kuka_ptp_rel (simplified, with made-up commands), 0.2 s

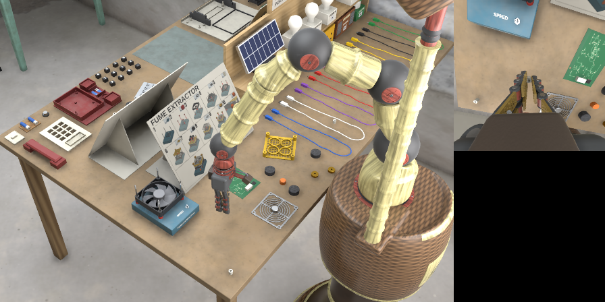R joints -32 16 42 96 -1 26 15, 451 262 876, 0 0 -100, 29 -96 1, 10. Torso joints 278. Base. Camera -302 1209 2323, 44 -56 -70, -79 -61 0

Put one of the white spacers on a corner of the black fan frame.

PTP_REL {A1 1.09, A2 1.04, A3 -2.97, A4 -3.34, A5 0.09, A6 5.28, A7 -1.20}
GRIP(0.0)
